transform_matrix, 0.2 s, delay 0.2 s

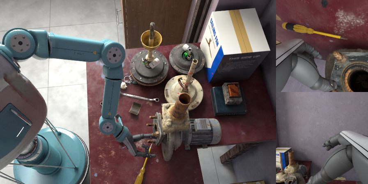R 425 -83 555, -12 79 -60, 81 43 40, 96, tips 15 -12 123, 21 106 124, 4 106 125. L 511 349 108, 73 66 -15, -45 64 62, 43, tips 17 -10 125, 15 -94 125, 6 -43 74. Camera 633 92 1256, -26 32 -91, 78 63 0
right matrix: -0.576 0.808 -0.124 0.425 0.434 0.430 0.792 -0.083 0.693 0.403 -0.598 0.555; gripper: 0.096; thumb: 0.015 -0.012 0.123; index: 0.021 0.106 0.124; middle: 0.004 0.106 0.125
left matrix: -0.511 -0.450 0.733 0.511 0.390 0.639 0.664 0.349 -0.766 0.624 -0.151 0.108; gripper: 0.043; thumb: 0.017 -0.010 0.125; index: 0.015 -0.094 0.125; middle: 0.006 -0.043 0.074

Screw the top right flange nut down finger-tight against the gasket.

right matrix: -0.576 0.808 -0.123 0.425 0.434 0.430 0.792 -0.083 0.693 0.403 -0.598 0.556
left matrix: -0.509 -0.455 0.731 0.507 0.388 0.637 0.667 0.360 -0.769 0.623 -0.147 0.124; gripper: 0.058; thumb: 0.018 0.004 0.124
